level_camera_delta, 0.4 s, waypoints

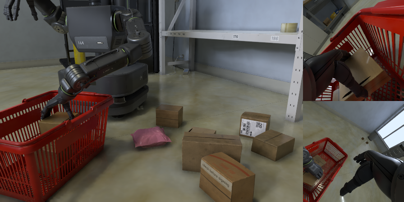R -448 -33 915, 0 100 0, -33 0 -94, 81, tips 13 -10 103, 18 89 104, 3 90 105, -11 90 102, -24 88 86. L -358 339 866, -4 100 1, 96 4 -26, 81, tips 14 15 101, 18 -94 100, 4 -92 105, -10 -93 100, -24 -87 86. Camera 483, -1 30 95, 100 2 0

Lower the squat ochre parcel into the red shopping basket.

R500500500500500500500 L491566499500509499500t496486503i500509503m501520502r501507502l500500500
